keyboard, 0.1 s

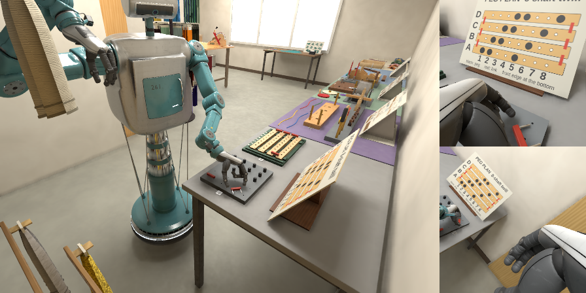R -328 163 638, 0 100 0, 88 0 -47, 33, tips 15 23 124, 24 71 125, 6 70 125. L 88 567 684, 13 72 -68, -98 -1 -20, 36, tips 15 -12 125, 15 -81 125, 6 -44 74. Base. Camera 595, 2 50 86, 100 -4 0

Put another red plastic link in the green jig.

R> x1 L> f1 s1
